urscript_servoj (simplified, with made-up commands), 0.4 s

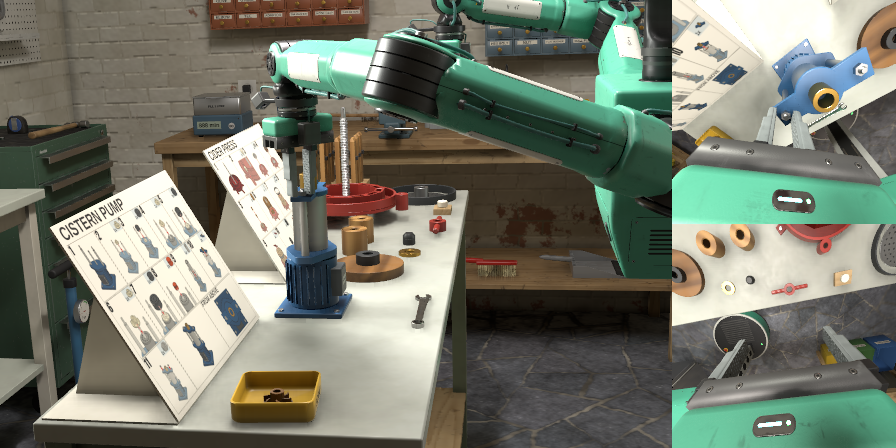R joints 7 115 9 101 -62 100 -167, 431 -546 321, 0 0 -100, 0 -100 0, 110. L joints 113 22 -102 81 -69 90 12, 642 77 230, 0 0 -100, -71 -71 0, 23. Torso joints 578. Base. Camera 294 1576 521, 19 -96 -23, -98 -18 -4
right: servoj([0.1148, 2.0035, 0.1544, 1.7555, -1.0898, 1.7416, -2.9062])
right: rq_move(0)
left: servoj([1.9703, 0.3755, -1.7831, 1.4106, -1.1983, 1.5726, 0.2080])
left: rq_move(201)
set_torso([0.578])
set_base([0.000, 0.000, 0.0000])

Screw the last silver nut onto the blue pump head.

right: servoj([0.1172, 2.0013, 0.1523, 1.7576, -1.0915, 1.7414, -2.9052])
left: servoj([2.0387, 0.3574, -1.8909, 1.4132, -1.1208, 1.5049, 1.1448])
set_torso([0.579])
set_base([0.000, 0.000, 0.0001])
